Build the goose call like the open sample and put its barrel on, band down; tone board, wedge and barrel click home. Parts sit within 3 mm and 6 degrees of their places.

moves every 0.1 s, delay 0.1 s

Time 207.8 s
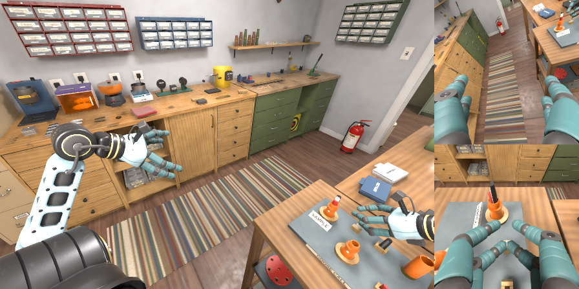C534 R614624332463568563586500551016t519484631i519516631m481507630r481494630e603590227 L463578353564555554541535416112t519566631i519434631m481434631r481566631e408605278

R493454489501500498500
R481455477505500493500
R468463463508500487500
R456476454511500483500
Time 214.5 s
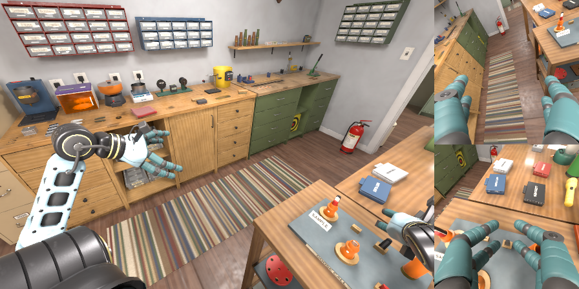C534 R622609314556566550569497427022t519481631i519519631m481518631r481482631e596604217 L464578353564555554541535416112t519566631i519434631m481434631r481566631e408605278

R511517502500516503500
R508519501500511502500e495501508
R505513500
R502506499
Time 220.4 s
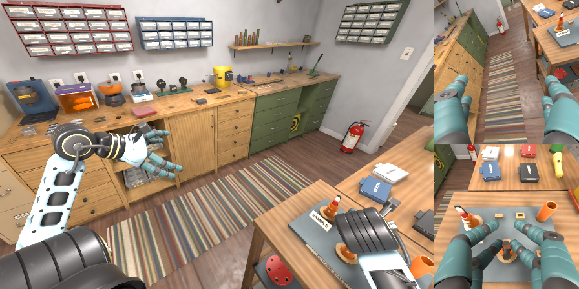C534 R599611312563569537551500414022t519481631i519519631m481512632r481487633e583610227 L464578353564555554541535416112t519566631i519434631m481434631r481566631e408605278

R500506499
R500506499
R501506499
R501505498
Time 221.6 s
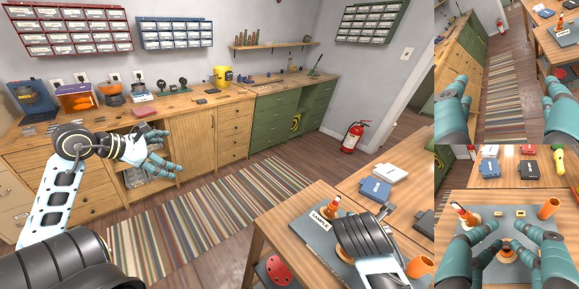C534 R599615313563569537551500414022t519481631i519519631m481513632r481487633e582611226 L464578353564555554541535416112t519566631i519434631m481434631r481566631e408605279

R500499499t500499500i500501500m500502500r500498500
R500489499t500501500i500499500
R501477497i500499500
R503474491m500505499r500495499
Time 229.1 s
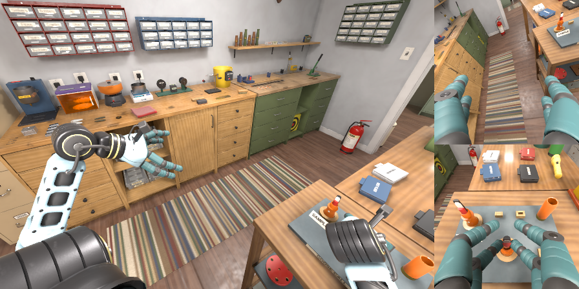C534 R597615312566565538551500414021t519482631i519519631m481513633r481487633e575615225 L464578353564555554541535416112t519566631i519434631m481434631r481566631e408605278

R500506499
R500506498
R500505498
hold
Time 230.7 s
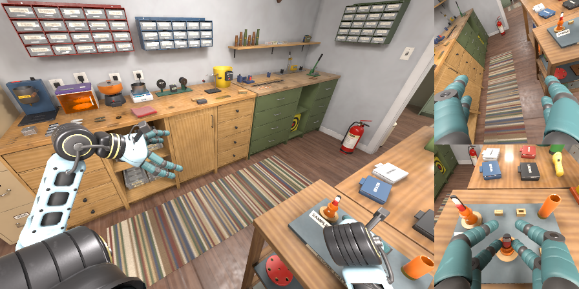C534 R596616312566565539551500414022t519481631i519520631m481515633r481485633e575616223 L464578353564555554541535416112t519566631i519434631m481434631r481566631e408605278

R493490498495485497500
R494495499494480496500m500504499e515498489
R494498499493478495500m500501499r500499499
R493499499492477495500
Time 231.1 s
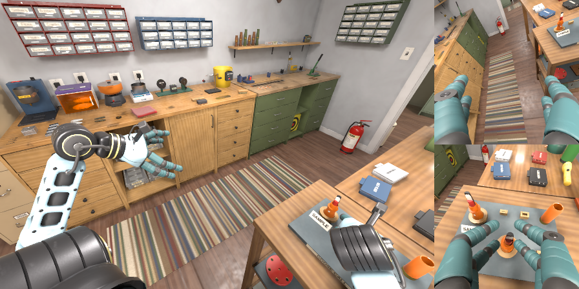C534 R594613312561565546565493424021t519482631i519519631m481519632r481481632e577615222 L464578353564555554541535416112t519566631i519434631m481434631r481566631e408605278

R493499499492477495500m500499499
R493499499492477496500
R494498499493477496500
R494498499493477496500
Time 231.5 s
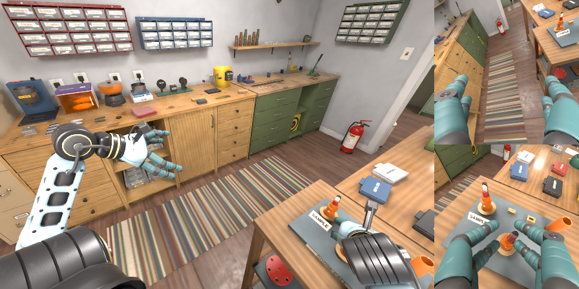C534 R592613312551566554581483444021t519482631i519519631m481519631r481481631e582614219 L464578353564555554541535416112t519566631i519434631m481434631r481566631e408605278

R494499498493477495500e518493490
R494499498492477495500
R495499498493478496500
R498501501494482497500
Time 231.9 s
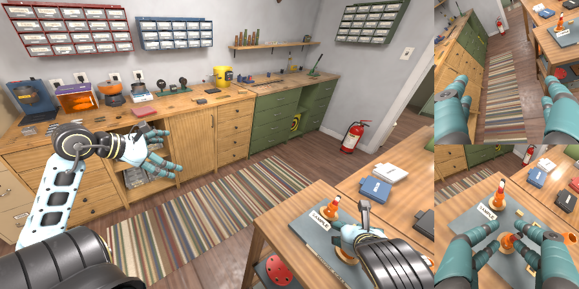C534 R589613312540569560591474469021t519482631i519519631m481518631r481481631e587612215 L464577353564555554541535416112t519566631i519434631m481434631r481566631e408605279

R501503503496487498500
R502503503
hold
R501500500500499500500
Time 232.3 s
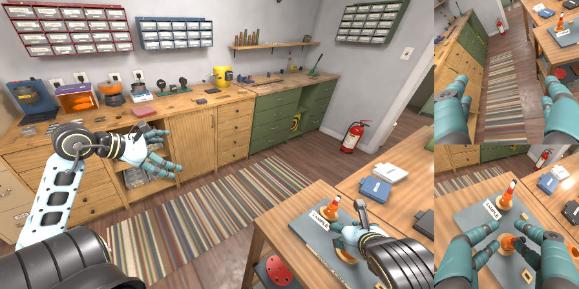C534 R589614313533571562594471483021t519482631i519519631m481518631r481481631e590610214 L464577353564555554541535416112t519566631i519434631m481434631r481566631e408605279

hold
hold
R502501500
R504503501
R504505501
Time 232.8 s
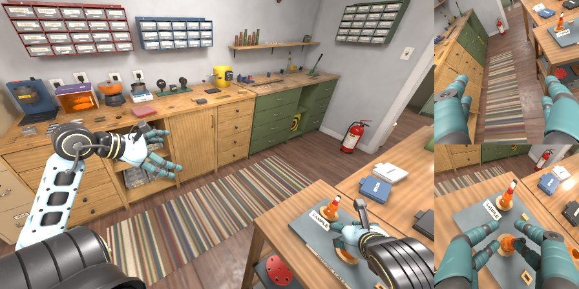C534 R589614314533571563594471484021t519482631i519519631m481518631r481481631e590610214 L464577353564555554541535416112t519566631i519434631m481434631r481566631e408605279

R503506500
R502507499
R501508499
R502510500
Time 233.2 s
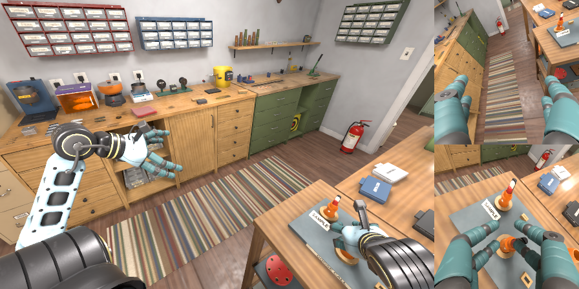C534 R590615314533570563594470484021t519482631i519519631m481518631r481481631e591610214 L464577353564555554541535416112t519566631i519434631m481434631r481566631e408605279

R503512500
hold
Rm500501502
hold
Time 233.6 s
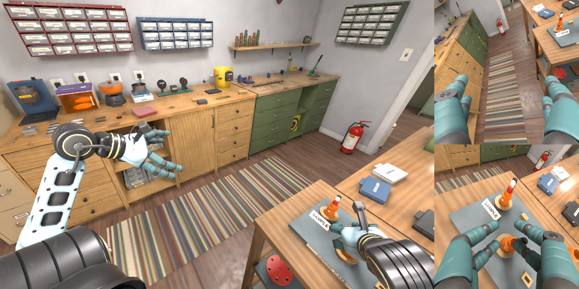C534 R591616315534570563594469484021t519482631i519519631m481518630r481481631e591611214 L464577354564555554541535416112t519566631i519434631m481434631r481566631e409605279

hold
Rm500501503
R503511502
R503513503
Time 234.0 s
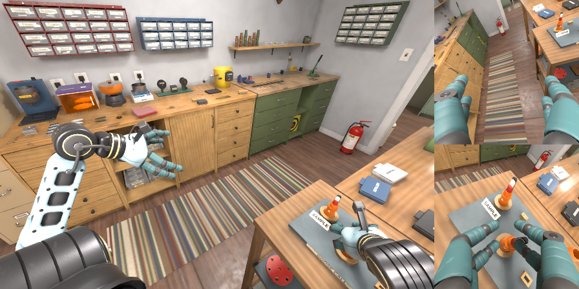C534 R591616315534570563594469484021t519482631i519519631m481519630r481481631e591611214 L464577354564555554541535416112t519566631i519434631m481434631r481566631e409605279

R504515503
hold
hold
Rm500499503
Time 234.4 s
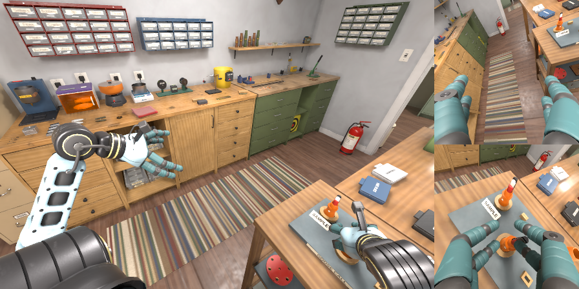C534 R591616315535570563593468483021t519482631i519519631m481520631r481481631e592611214 L464577354564554554541535416112t519566631i519434631m481434631r481566631e409605280

hold
Rm500499503
R505513503
R503506502
R501497501
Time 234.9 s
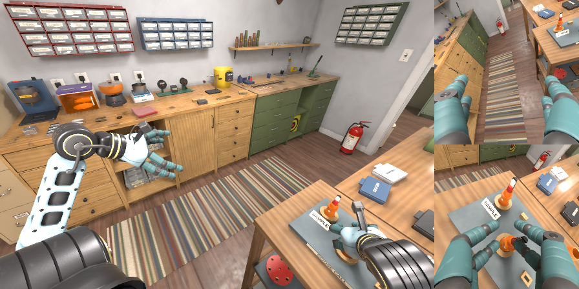C534 R591616315535570563593468483021t519482631i519519631m481518631r481481631e592611215 L464577354564555554541535416112t519566631i519434631m481434631r481566631e409605280

R499492500
R497488498
R495479496m500500499e503494507
R493473494m500500498
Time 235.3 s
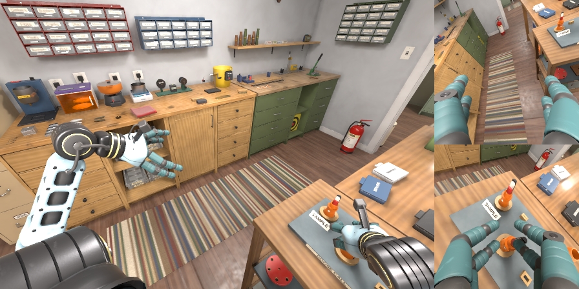C534 R589613314533571562594470484021t519482631i519519631m481518633r481481631e590610214 L464577353564555553541535416112t519566631i519434631m481434631r481566631e407605278

R495477495
R498487497
hold
hold
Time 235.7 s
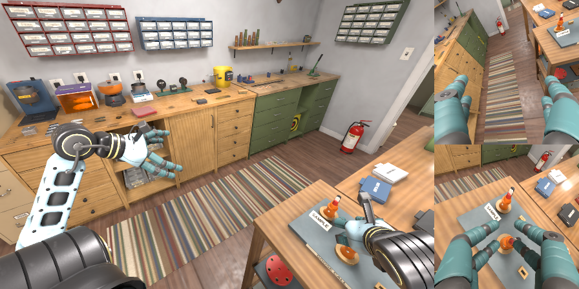C534 R588607313533571563594471484021t519482631i519519631m481518631r481481631e591609217 L464578353564555554541535416112t519566631i519434631m481434631r481566631e408605279

hold
hold
R515496495t500489500i500510500m500511500r500490500
R532493491
R548491486t500491500
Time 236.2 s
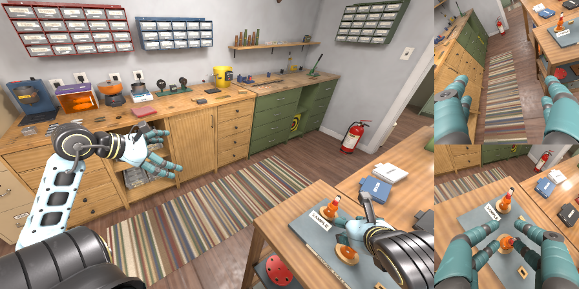C534 R589607313533571563594471484024t519480631i519520631m481519631r481480631e591609217 L464578353564555554541535416112t519566631i519434631m481434631r481566631e408605278

R556492483500500501500
R560497482502500505500e518491470
R561503482504499510500
R561511482506499514500
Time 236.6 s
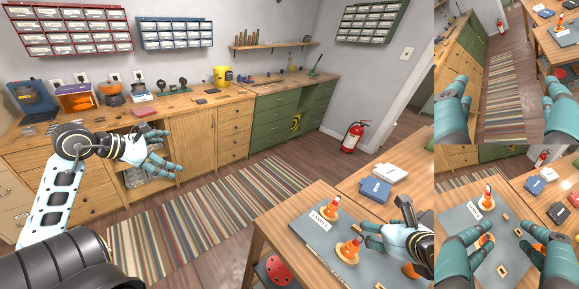C534 R605604308531571563595473484041t519471631i519529631m481529631r481471631e597606210 L464578353564555554541535416112t519566631i519434631m481434631r481566631e408605278

R560516482508500516500
R556520482508500516500
R550519484507500515500
R534513488505500510500
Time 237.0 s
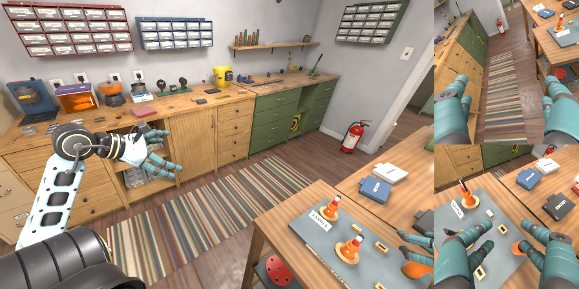C534 R624609303518571568598491484042t519471631i519529631m481529631r481471631e599605199 L464578353564555554541535416112t519566631i519434631m481434631r481566631e408605279

R518507493
R506502497
R501500499
hold
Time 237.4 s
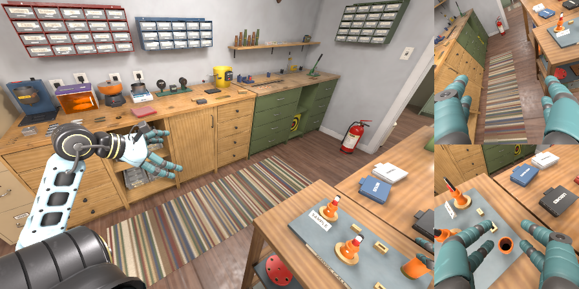C534 R633613301511569571599500484042t519471631i519529631m481529631r481471631e599605197 L463578353564555554541535416112t519566631i519434631m481434631r481566631e408605279

hold
hold
hold
R499500500
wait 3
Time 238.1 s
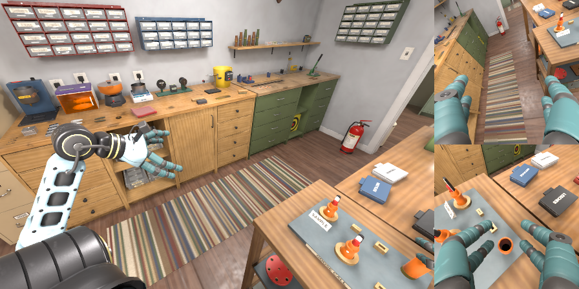C534 R633613301512569571599500484042t519471631i519529631m481529631r481471631e599605197 L464578353564555554541535416112t519566631i519434631m481434631r481566631e408605279

R498510500
R497519501
R498523501
R499519501
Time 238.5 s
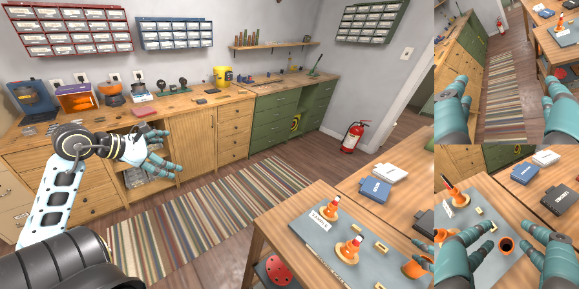C534 R633616301512569571599500484042t519471631i519529631m481529631r481471631e598606197 L464578353564555554541535416112t519566631i519434631m481434631r481566631e408605279

R499512500
hold
hold
hold
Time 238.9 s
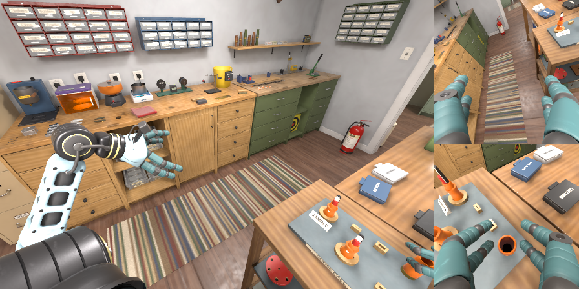C534 R632620302512569571599500484042t519471631i519529631m481529631r481471631e597607196 L464578353564555554541535416112t519566631i519434631m481434631r481566631e408605279

hold
Rm500488500r500512500
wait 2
Rm500492499r500508499
Rm500489498r500512497
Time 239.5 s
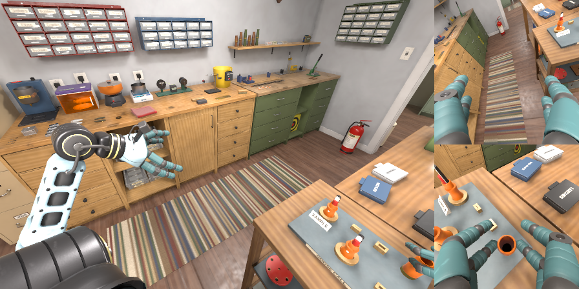C534 R632620302512569571599500484042t519471631i519529631m481522632r481478632e597607196 L464578353564555554541535416112t519566631i519434631m481434631r481566631e408605279

Rr500516496
Rr500519494
Rr500520493
Rr500520493
Rr500520492
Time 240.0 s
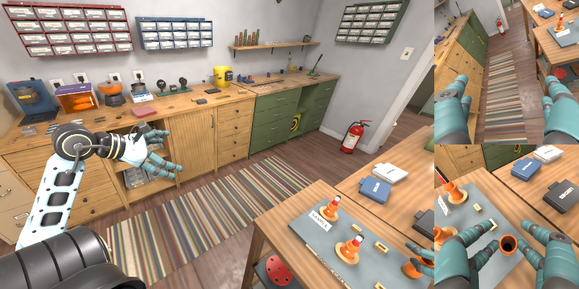C534 R632620302512569571599500484042t519471631i519529631m481524633r481482632e597607196 L464578353564555554541535416112t519566631i519434631m481434631r481566631e408605279

hold
hold
R500481499
R500462499
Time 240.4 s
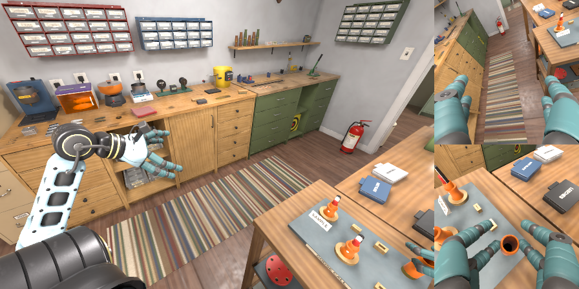C534 R632620302512569571599500484042t519471631i519529631m481526634r481484631e597607196 L464578353564555554541535416112t519566631i519434631m481434631r481566631e408605279

R500442499
R496433500
R483435504
R467443510500500500500
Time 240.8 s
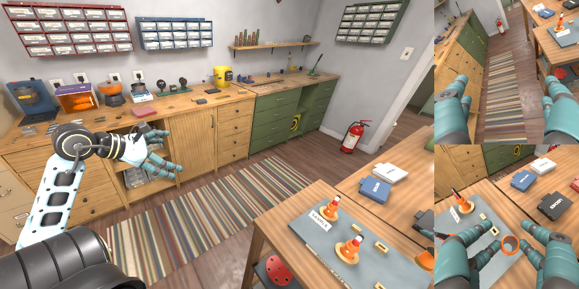C534 R632602302512569571599500484042t519471631i519529631m481527634r481484631e601603200 L463578353564555554541535416112t519566631i519434631m481434631r481566631e408605279

R450462515
R438478519e497499526
R432490521e492503526
R432497521
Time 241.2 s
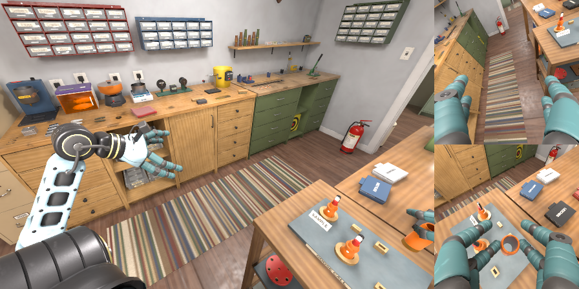C534 R616590307512570571599500483042t519471631i519529631m481527634r481484631e603600208 L464578353564555554541535416112t519566631i519434631m481434631r481566631e408605278

R443504518
R457509513
R474509507
hold
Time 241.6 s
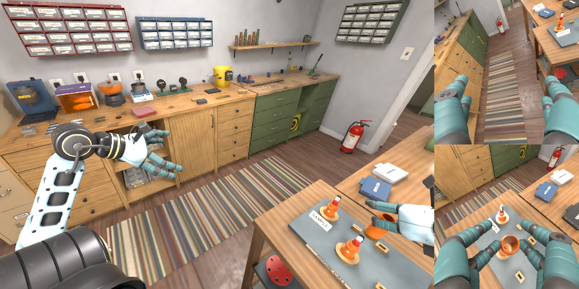C534 R598592313512569571599499483042t519471631i519529631m481527634r481484631e599602215 L464578353564555554541535416112t519566631i519434631m481434631r481566631e408605278

hold
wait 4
R501500498
hold
hold
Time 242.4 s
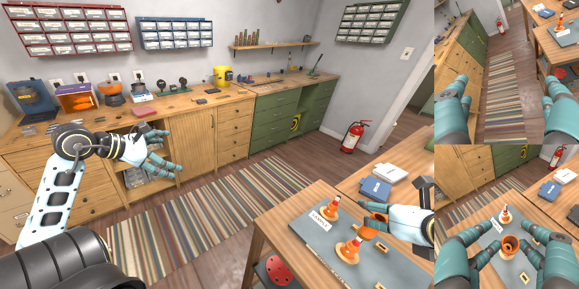C534 R596593313512569571599500484042t519471631i519529631m481527634r481484631e598603216 L464578353564555554541535416112t519566631i519434631m481434631r481566631e408605278

hold
R498507499500500498500
R496515499500500495500
R496522498
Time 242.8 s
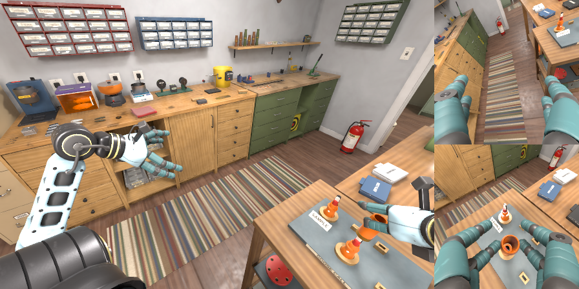C534 R596594313513569571599499484042t519471631i519529631m481527634r481484631e598603215 L464578353564555554541535416112t519566631i519434631m481434631r481566631e408605278

R497525498
R499523498
R500518499
R500514499
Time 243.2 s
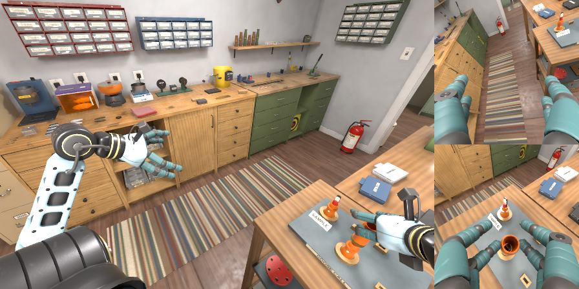C534 R595602313515569571599496484042t519471631i519529631m481527634r481484631e596606212 L464578353564555554541535416112t519566631i519434631m481434631r481566631e408605279

R500512499
R500510498
R500509498
hold
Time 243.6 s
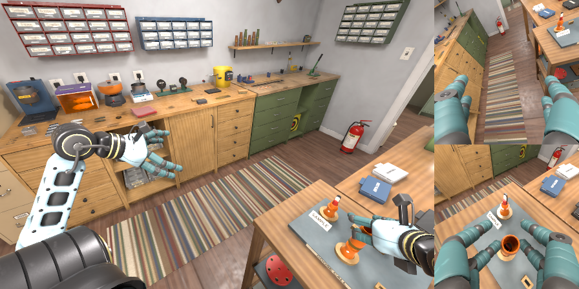C534 R595605313515569571599496484042t519471631i519529631m481527634r481485631e595608210 L464578353564555554541535416112t519566631i519434631m481434631r481566631e408605279

hold
hold
hold
hold
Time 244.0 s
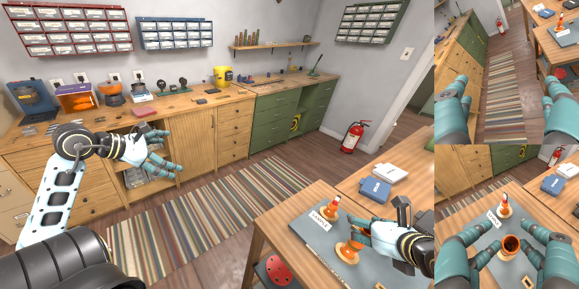C534 R595607313515569571599495484042t519471631i519529631m481527634r481485631e595608209 L464578354564555554541535416112t519566631i519434631m481434631r481566631e408605279

Rm500492499r500499500
Rm500499500r500499500
Rt500498500i500502500m500502500r500498500
R501501499501500500500t500497500i500503500m500504500r500498500
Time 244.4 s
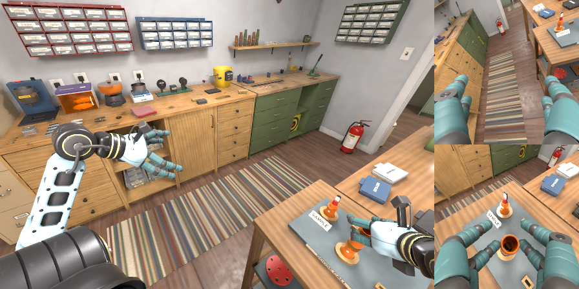C534 R595607313515569571599495484042t519471631i519529631m481527634r481482631e595608209 L464578353564555554541535416112t519566631i519434631m481434631r481566631e408605279

R502495498507500501500t500501500i500501500
R503489496513500501500t500501500i500499500
R504486494517500501500t500502500
R503486494519500500500i500499500e495506470
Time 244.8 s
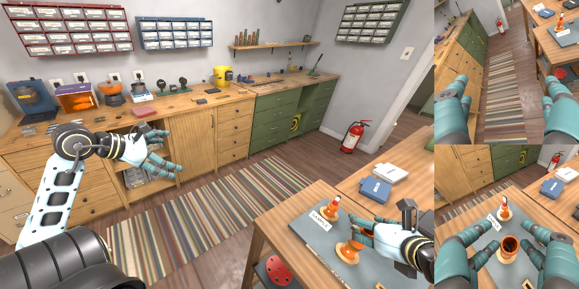C534 R596605313514563576599498483043t519471631i519530631m481531634r481481631e594609206 L464578353564555554541535416112t519566631i519434631m481434631r481566631e408605278

R502488494520500499500e493507469
R501490495520499498500
R500492495520500497500
R499493495519500497500m500504499r500493500
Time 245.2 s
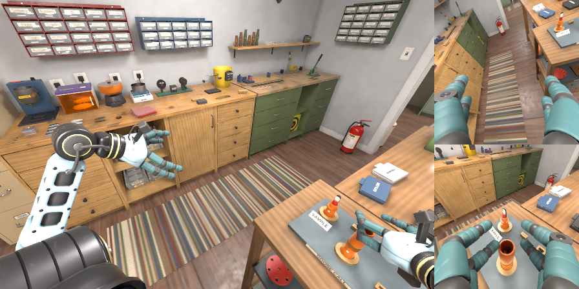C534 R597601312515545588599500483042t519471631i519530631m481531634r481481631e592611197 L464578353564555554541535416112t519566631i519434631m481434631r481566631e408605279

R499495495514500497500m500501498r500491500
Rm500500498
Rm500497498r500495500
hold
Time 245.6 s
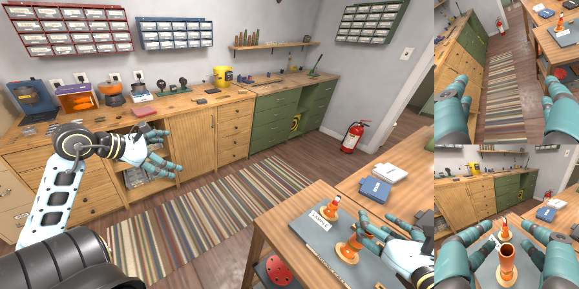C534 R597599311516531594599500484042t519471631i519530631m481532632r481473631e588614190 L464578354564555554541535416112t519566631i519434631m481434631r481566631e408605279

Ri500499500
Rr500499500
Rt500512500i500488500m500488500r500512500
R500500499i500488500m500488500
R500501499t500512500i500487500m500488500r500512500
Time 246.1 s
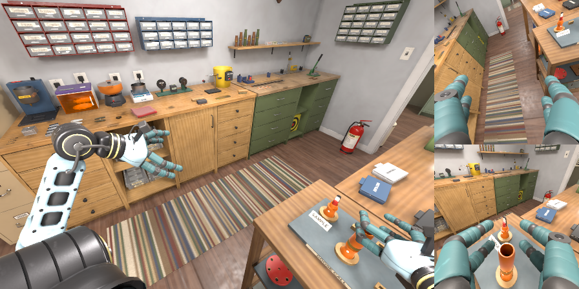C534 R596599311516531594599500484033t519476631i519525631m481525631r481476631e588614190 L464578353564555554541535416112t519566631i519434631m481434631r481566631e408605279

R500502499t500510500i500488500m500488500r500511500
R500502499t500509497i500486495m500486495r500514495
Rt500504500i500495500m500495500r500505500
R500501499t500509496i500486494m500486494r500514494
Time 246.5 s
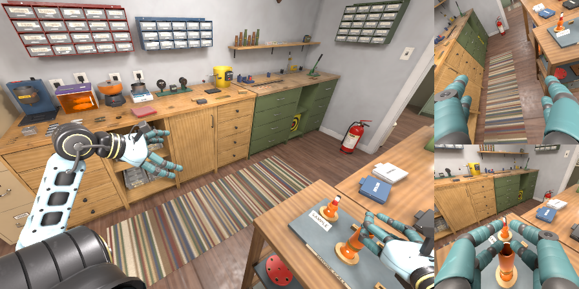C534 R597600311516531594599500484005t519489630i519510630m481511630r481490630e588614190 L464578353564555554541535416112t519566631i519434631m481434631r481566631e408605279

R500501499t500518491i500473484m500474484r500526484
R500502499t500503499i500494498m500494498r500506498
Rt500505498i500492496m500491496r500509496
R500502499t500495502i500504502m500504502r500496502
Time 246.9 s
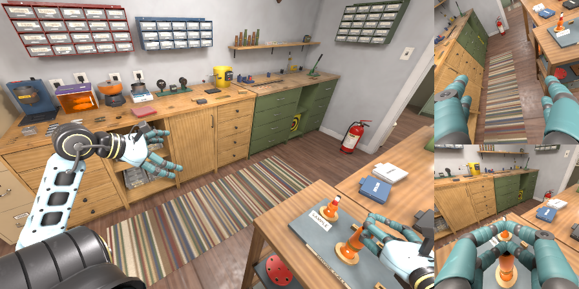C534 R597600311516531594599500484000t519493629i519505628m481506628r481495628e588614189 L464578354564555554541535416112t519566631i519434631m481434631r481566631e408605279

R500504499t500498501i500502501m500501501r500499501
R500507499t500496502i500507502m500505502r500494502
R501508500i500505502
R501510500t500499501
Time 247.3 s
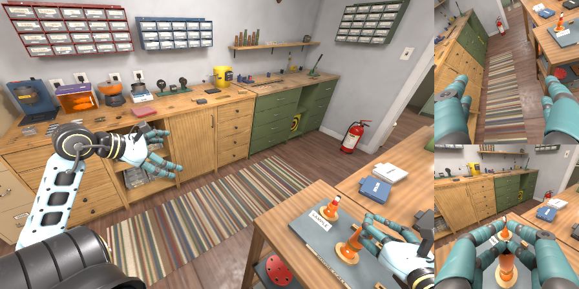C534 R597601312516530594599500484002t519489630i519508630m481508630r481493630e587614189 L464578354564555554541535416112t519566631i519434631m481434631r481566631e408605279

R502513501m500504502r500495502
R502513501
Rt500501500r500495503
Rm500505503r500494503
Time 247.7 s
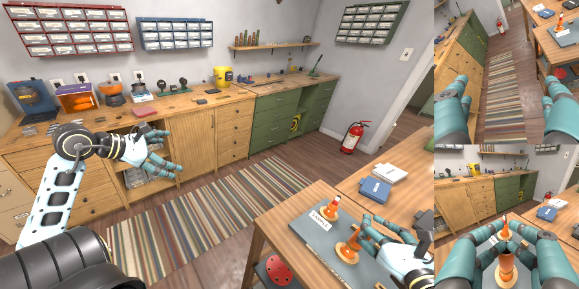C534 R597603312516529594599500484006t519489631i519511631m481508630r481492630e587615189 L464578354564555554541535416112t519566631i519434631m481434631r481566631e408605279

Rm500506503
Rr500493503
Rm500507503
R502508500m500508503r500492503
R501501499
R500493498m500509503r500491503
